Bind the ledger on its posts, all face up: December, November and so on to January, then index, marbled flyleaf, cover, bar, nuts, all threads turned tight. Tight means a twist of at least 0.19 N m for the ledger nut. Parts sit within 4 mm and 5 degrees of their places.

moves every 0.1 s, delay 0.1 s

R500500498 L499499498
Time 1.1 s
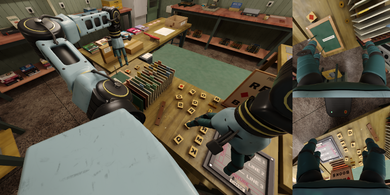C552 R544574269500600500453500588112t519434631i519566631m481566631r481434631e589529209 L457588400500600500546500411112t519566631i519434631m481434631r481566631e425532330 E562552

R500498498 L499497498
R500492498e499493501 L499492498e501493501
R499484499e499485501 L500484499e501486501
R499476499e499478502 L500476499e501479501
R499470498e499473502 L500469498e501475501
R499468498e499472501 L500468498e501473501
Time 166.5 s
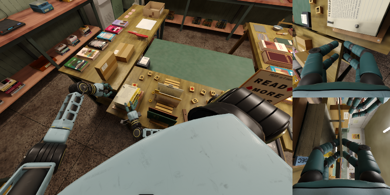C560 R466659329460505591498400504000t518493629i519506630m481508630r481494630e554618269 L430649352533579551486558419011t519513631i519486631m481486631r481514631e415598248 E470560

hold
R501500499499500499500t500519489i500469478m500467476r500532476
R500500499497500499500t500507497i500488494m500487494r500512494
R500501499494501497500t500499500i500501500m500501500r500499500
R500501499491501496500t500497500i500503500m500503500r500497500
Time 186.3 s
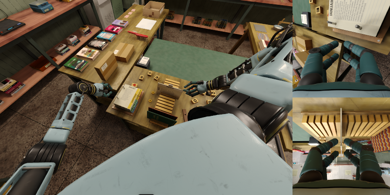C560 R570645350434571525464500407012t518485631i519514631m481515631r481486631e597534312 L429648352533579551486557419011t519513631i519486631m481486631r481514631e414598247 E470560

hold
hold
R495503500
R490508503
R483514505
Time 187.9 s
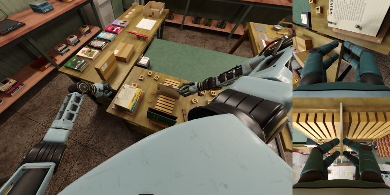C560 R561653353434571525464500407005t518489631i519510631m481511631r481490631e600543311 L429648352533579551486557419011t519513631i519486631m481486631r481514631e414598247 E470560

Rt500505500i500495500m500495500r500505500
Rt500505498i500491496m500492496r500509496
Rt500516491i500474484m500475485r500525484
Rt500525482i500461469m500462470r500538469
R499498498t500528480i500460465m500459465r500540464
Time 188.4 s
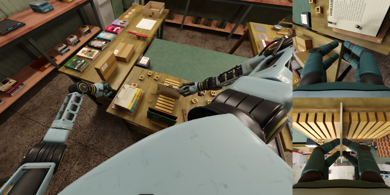C560 R561653353434571525464500407000t518493631i519507631m481508631r481493631e600543311 L429648352533579551486557419011t519513631i519486631m481486631r481514631e414598247 E470560

R495491499t500527481m500460466r500539466e495492505
R490482502t500526482
R481467505
R473455508500501501500i500461466
R462450507498503506500
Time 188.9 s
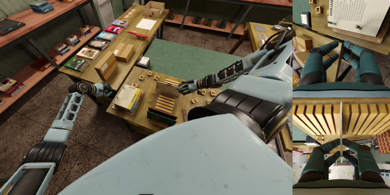C560 R557647355434571526464500407000t518493630i519507630m481508631r481494631e598538312 L429649352533579551486557419011t519513631i519486631m481486631r481514631e414598247 E470560

R453452504496505512500
R447462498493508520500e497491499
R444472494491510525500
R444480490490511529500
R444485488489512530500
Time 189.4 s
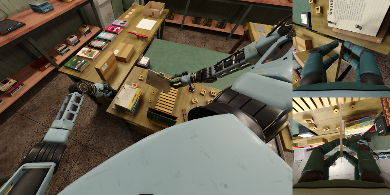C560 R537630356423557528456484411000t518493630i519507630m481508631r481494631e595528312 L430649352533579551486557419011t519513631i519486631m481486631r481514631e414598247 E470560

R445488484489514530500
R445491481489515529500
R446493477489517528500
R447495474489518527500
R449496471489519526500
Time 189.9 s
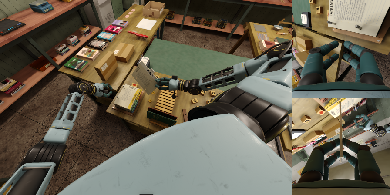C560 R514625350412527539453451426000t518493630i519507630m481508631r481494631e602546308 L429649352533579551486557419011t519513631i519486631m481486631r481514631e414598247 E470560

R450498469489519526500
R451500467489519525500
R452501466488520525500
R452502466488520524500
R453504467488520524500
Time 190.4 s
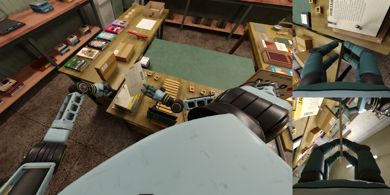C560 R494624338420504560458424449000t518493630i519507630m481508631r481494631e602578297 L429649352533579551486557419011t519513631i519486631m481486631r481514631e414598247 E470560

R454506469488519525500
R456508471489518526500
R459511475489517527500
R462516480490516527500
R469526489492513529500
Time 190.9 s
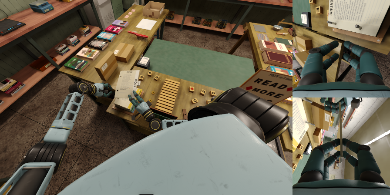C560 R476627328441489580480406472000t518493630i519507630m481508631r481494631e583607278 L430649352533579551486557419011t519513631i519486631m481486631r481514631e415598248 E470560

R476536498494510529500
R481547504497507526500
R484552507497504519500
R490545505495503508500
R497533501491501499500
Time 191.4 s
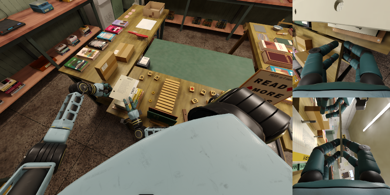C560 R467644328459476588513403479000t518493630i519507630m481508630r481494631e557618273 L430649352533579551486557419011t519513631i519486631m481486631r481514631e415598248 E470560

R503523498488501493500
R506518497487501491500
R506516498488501491500e509500494
R504513499490501492500e507500496
R502509499493501495500
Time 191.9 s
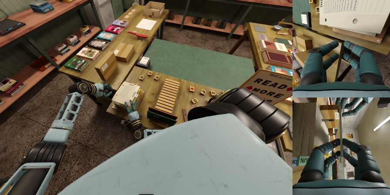C560 R467653328459494591504400495000t518493630i519507630m481508631r481494631e555618270 L430649352533579551486558419011t519513631i519486631m481486631r481514631e414598248 E470560

R502505500496501497500
R501502499498500499500
hold
hold
Rt500525483m500460465r500539466
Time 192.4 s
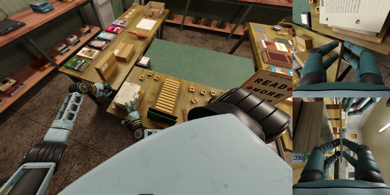C560 R468656328459500591500400500000t518493630i519507630m481508631r481494631e556618269 L430648352533579551486558419011t519513631i519486631m481486631r481514631e415598248 E470560

hold
hold
hold
hold
R502500500
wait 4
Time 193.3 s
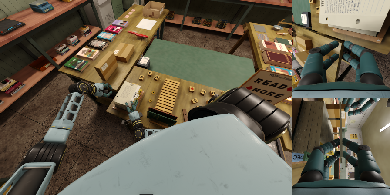C560 R468656328459500591500400500000t518493630i519507630m481508630r481494631e557618269 L430648352533579551486558419011t519513631i519486631m481486631r481514631e415598248 E470560

R498500501500501500500
R496500503499502499500
R495501504
R496501503
R497501500499501500500
R498501498
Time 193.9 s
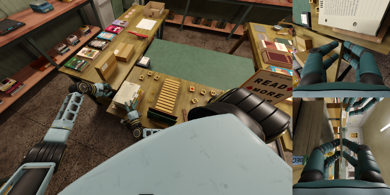C560 R467656330461501592499400501000t518493630i519507630m481508630r481494631e554618269 L430648352533579551486558419011t519513631i519486631m481486631r481514631e415598248 E470560

R499501498499500500500
R500502499
R500504499498500499500
R501506499496500498500
R501505499
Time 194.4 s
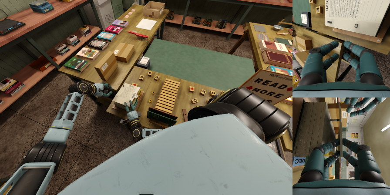C560 R466657329461503592499400503000t518493630i519507630m481508630r481494631e554618269 L430648352533579551486558419011t519513631i519486631m481486631r481514631e415598248 E470560

hold
hold
hold
R500500500499500500500t500520489i500468477m500467476r500532476
R500500499497500499500t500507497i500488494m500487494r500512494
R501500499495500498500t500499500i500501500m500501500r500499500
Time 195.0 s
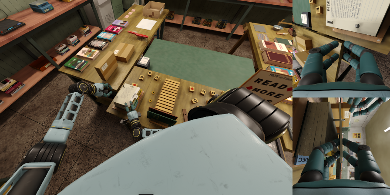C560 R466659329461506592497400505000t518493630i519507630m481508630r481494631e554618269 L430648352533579551486558419011t519513631i519486631m481486631r481514631e415598248 E470560

R501499499492500497500t500497500i500503500m500503500r500497500
R501499499489500495500t500496500i500504500m500504500r500496500
R500499500486500494500
R500499499483500493500
R500498499481500492500e503499488
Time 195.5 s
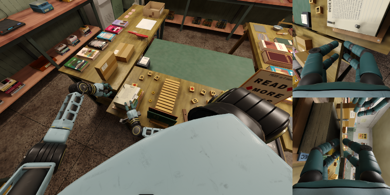C560 R466659329462520590492402518006t518489630i519511631m481512631r481489631e556618265 L430648352533579551486558419011t519513631i519486631m481486631r481514631e415598248 E470560

R501498498481500492500
R502498495483500493500
R505498487489500496500
R509497480494500498500
R512489477499498500500
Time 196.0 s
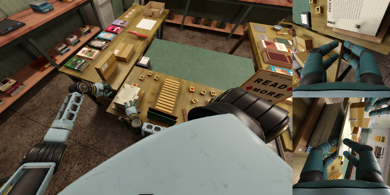C560 R467659328466545582483411541008t518488630i519512631m481512631r481488631e557617260 L430648352533579551486558419011t519513631i519486631m481486631r481514631e415598248 E470560

R513479483503494501500i500501500m500501500r500498500
R514470498508488503500
R516466514512481504500t500499500i500502500r500498500
R518463526515476503500t500498501m500501500
R522462531516473501500m500501500r500499500
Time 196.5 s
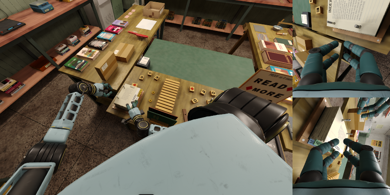C560 R472651324455540580480409535009t518488630i519513631m481513631r481487631e569614261 L430648352533579551486558419011t519513631i519486631m481486631r481514631e415598248 E470560

R526464531516472496500
R529468530515473490500
R531475526514476483500
R533482523513480478500
R536489516512483474500
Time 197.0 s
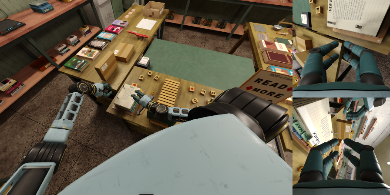C560 R482637336430530565464407505012t518486631i519514631m481514631r481486631e592600283 L430648352533579551486557419011t519513631i519486631m481486631r481514631e414598248 E470560

R540494511512485473500
R547496503513485473500
R554498496514484474500
R561498488516483476500
R565499481517481478500
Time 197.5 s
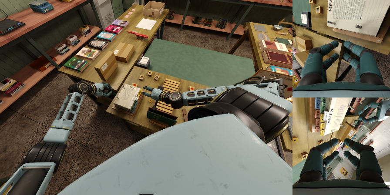C560 R499634340430546554435428477012t518486631i519514631m481514631r481486631e604570301 L430648352533579551486557419011t519513631i519486631m481486631r481514631e414598247 E470560

R567499473517480481500
R569499468516479483500
R570499465515479485500
R571500462515478485500
R570502459515477485500
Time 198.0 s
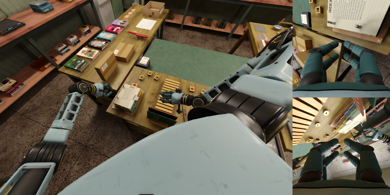C560 R528634330430554546429457443012t518486631i519514631m481514631r481486631e598535312 L430648352533579551486557419011t519513631i519486631m481486631r481514631e414598247 E470560

R566503455515476485500
R558506451514476484500
R545509448513476483500e498505504
R522516448510477483500
R500521452507480484500
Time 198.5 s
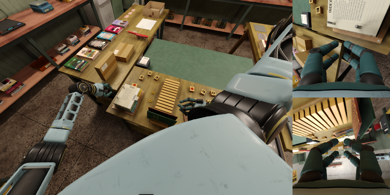C560 R553636312430562535447487416012t518486631i519514631m481514631r481486631e593529315 L429648352533579551486557419011t519513631i519486631m481486631r481514631e414598247 E470560

R485523465504486488500
R482520480502492493500
R487513492
R494506497500498499500
hold
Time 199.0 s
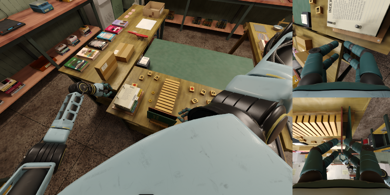C560 R551645300434570527463500407012t518486631i519514631m481514631r481486631e597536313 L429648352533579551486557419011t519513631i519486631m481486631r481514631e414598248 E470560

hold
hold
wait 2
R499500498
hold
hold
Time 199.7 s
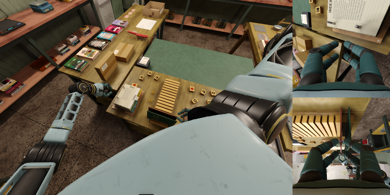C560 R551645299434571526464500407012t518486631i519514631m481514631r481486631e597536313 L429648352533579551486557419011t519513631i519486631m481486631r481514631e414598248 E470560

R499499498
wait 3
R496504500
R491509503
R485515505499500500500
R483517507
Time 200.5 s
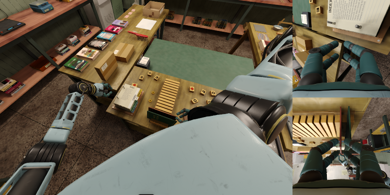C560 R549647300434571526464500407012t518486631i519514631m481514631r481486631e598537312 L429648352533579551486557419011t519513631i519486631m481486631r481514631e414598248 E470560

R483516507
R486513505
R491508503
hold
Ri500503501
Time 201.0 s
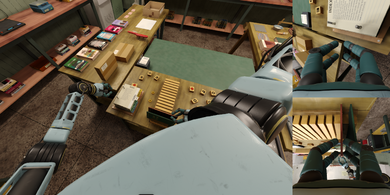C560 R543653303434571525464499407010t518486631i519512630m481513631r481486631e601543309 L429648352533579551486557419011t519513631i519486631m481486631r481514631e414598248 E470560

R497500498m500502501
Ri500504502
Ri500505502
Rt500505500i500498502m500496501r500505500
Ri500497501
Rt500505500i500496501m500495500r500505500
Rt500505500i500495500m500494500r500505500
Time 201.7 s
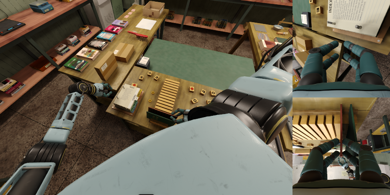C560 R543653303434571524464499407004t518489631i519510631m481511631r481489631e601544309 L429648352533579551486557419011t519513631i519486631m481486631r481514631e414598247 E470560

Rt500501500i500501500r500505500
Rt500507496i500490495m500490495r500510495
Rt500518489i500473483m500474483r500527483
Rt500527482i500461469m500462468r500539469
R503496497t500523486i500466475m500466475r500533476
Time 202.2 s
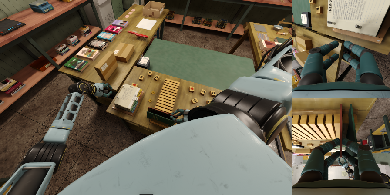C560 R543653303434571525464499407000t518492630i519507631m481507631r481492631e601544309 L429648352533579551486557419011t519513631i519486631m481486631r481514631e414598248 E470560

R509490495t500520489i500469479m500469479r500530480
R519479491m500470479r500530479
R531466487
R537456486500501503500t500522486i500465474m500466474r500534475
R536449489500502507500t500525484i500462470m500463470r500537471
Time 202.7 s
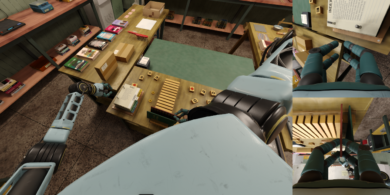C560 R548647301434571525464499407000t518493630i519507630m481507631r481492631e598538312 L429648352533579551486557419011t519513631i519486631m481486631r481514631e414598248 E470560

R523450499500504515500t500527481i500460465m500460465r500540466e479476512
R506456511500507523500t500527482e489489507
R490464521499509529500
R479470527499511533500
R471475526498512533500
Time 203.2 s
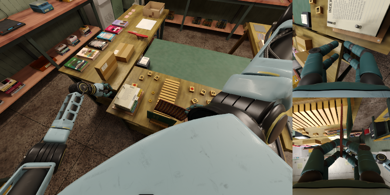C560 R556628302423556530458491410000t518493630i519507630m481506631r481493631e591528316 L429649352533579551486557419011t519513631i519486631m481486631r481514631e414598248 E470560

R464480523497513533500
R455485518495514532500
R448491514492514531500
R442495510490515530500
R438499508488515529500
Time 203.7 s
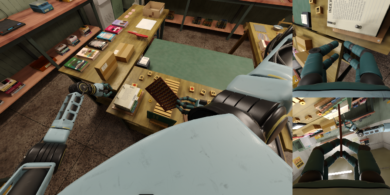C560 R540620312412519543453464419000t518493630i519507630m481506631r481493631e599538311 L429649352533579551486557419011t519513631i519486631m481486631r481514631e414598248 E470560

R434502504487515529500
R431505502486515528500
R429507500485515527500
R428509500484514527500
R427511501484513527500
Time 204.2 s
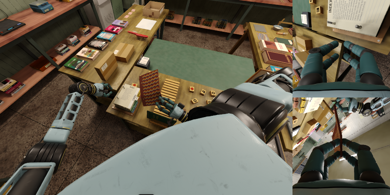C560 R513621315421493561459432439000t518493630i519507630m481506631r481493631e606569297 L429649352533579551486557419011t519513631i519486631m481486631r481514631e414598248 E470560

R428513502484513527500
R430515504484513527500
R433517507484512528500
R438524513484511528500
R446532521485509529500
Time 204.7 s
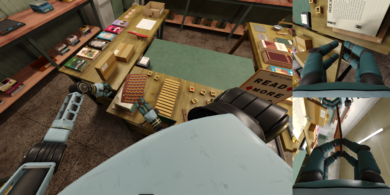C560 R485626318441480579482409463000t518493630i519507630m481506631r481493630e587605278 L430649352533579551486557419011t519513631i519486631m481486631r481514631e414598248 E470560

R455543525487507527500
R464551525490505522500t500526483
R475550518491504513500
R487540509491502503500e468505501
R497529502489501496500e491502499
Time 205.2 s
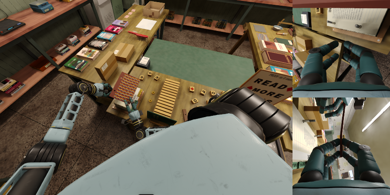C560 R468643327459475588513403479000t518493630i519507630m481506631r481493630e556618274 L430649352533579551486557419011t519513631i519486631m481486631r481514631e415598248 E470560

R503521499487501492500
R505518498487501491500
R505515498488501491500t500522488i500465473m500465473r500535473
R503512498491501493500t500518490i500469478m500469478r500530478
R502507499494501495500
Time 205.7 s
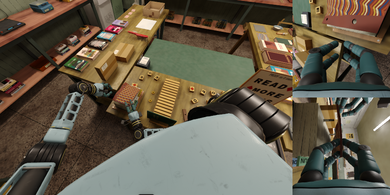C560 R467653328459493591504400494000t518493630i519507630m481507631r481493631e555618273 L430648352533579551486558419011t519513631i519486631m481486631r481514631e414598248 E470560

R501503499
hold
hold
hold
hold
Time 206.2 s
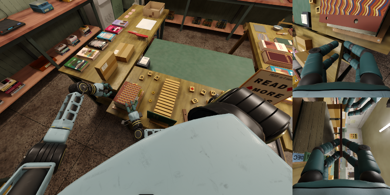C560 R468656328460500592500400500000t518493630i519507630m481507631r481492630e557618271 L430648352533579551486558419011t519513631i519486631m481486631r481514631e415598248 E470560

hold
R501499500
hold
hold
hold
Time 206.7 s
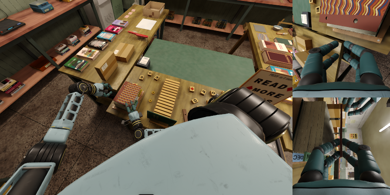C560 R468656328460500592500400500000t518493630i519507630m481507631r481492630e557618271 L430648352533579551486558419011t519513631i519486631m481486631r481514631e415598248 E470560

R498500501
R496501502499499500500
R495502502
R495502501
R496501499499500500500
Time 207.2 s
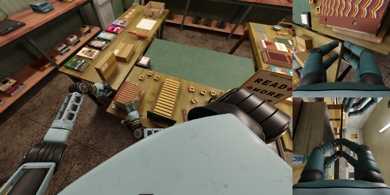C560 R467656329459501591500400500000t518493630i519507630m481507631r481492630e556618272 L430648352533579551486558419011t519513631i519486631m481486631r481514631e415598248 E470560

hold
R499501498499500499500
R500501499499500499500
R501503500496500498500
R501504500494500498500
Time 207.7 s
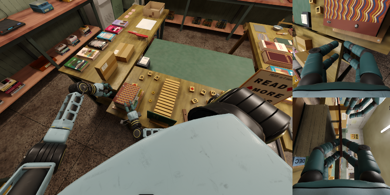C560 R466657329459502591499400502000t518493630i519507630m481507631r481492630e555618272 L430648352533579551486558419011t519513631i519486631m481486631r481514631e415598248 E470560

R501504500495500498500
hold
hold
hold
R501499499499500499500t500514493i500475484m500475484r500524485
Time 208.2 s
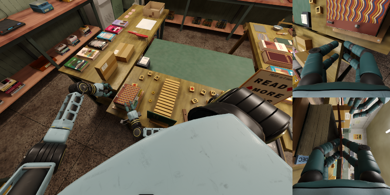C560 R466658329459508591497400507000t518493630i519507630m481507631r481492630e556618271 L430648352533579551486558419011t519513631i519486631m481486631r481514631e415598248 E470560

R501499499497500499500t500505498i500491496m500491496r500509496
R501499499495500498500t500499500i500501500m500501500r500499500
R500499499492500497500t500497500i500503500m500503500r500497500
R500498499489500495500t500496500i500504500m500504500r500496500
R500498499486500494500
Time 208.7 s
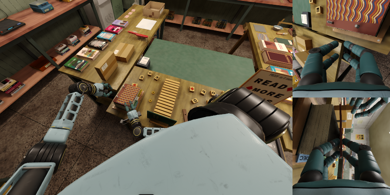C560 R466658329460513590494401512003t518490630i519509631m481509631r481490631e557618270 L430648352533579551486558419011t519513631i519486631m481486631r481514631e415598248 E470560

R501497500483500492500i500503500m500503500e506499492
R501497499482500492500m500503500
R501497496482500492500t500499500i500502500r500499500
R503498492485500494500m500502500r500499500
R506498485490500496500r500499500
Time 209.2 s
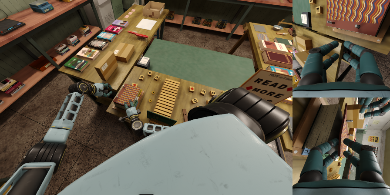C560 R466658329462538584484408535009t518487630i519513631m481513631r481487631e559617266 L430648352533579551486558419011t519513631i519486631m481486631r481514631e415598248 E470560

R510496479496499498500i500501500r500499500
R514487478501497499500t500499501
R517476483506494500500
R521466495512489501500
R524461504517484502500
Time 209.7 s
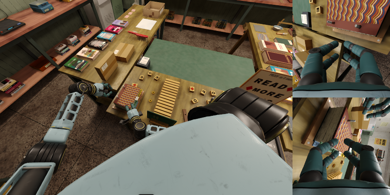C560 R470654322462545580480411540012t518486631i519514631m481514631r481486631e565616262 L430648352533579551486558419011t519513631i519486631m481486631r481514631e415598248 E470560

R527458510521480503500
R530457512523478502500
R532458510524476501500
R533461507524475500500
R533466503523474498500
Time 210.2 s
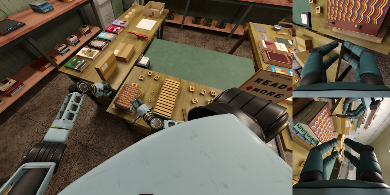C560 R481637325439522576475404509012t518486631i519514631m481514631r481486631e588605273 L430648352533579551486558419011t519513631i519486631m481486631r481514631e414598248 E470560

R534471499522474495500
R536479494520474492500
R538486488519475489500
R543492483519476486500
R548495478519477483500
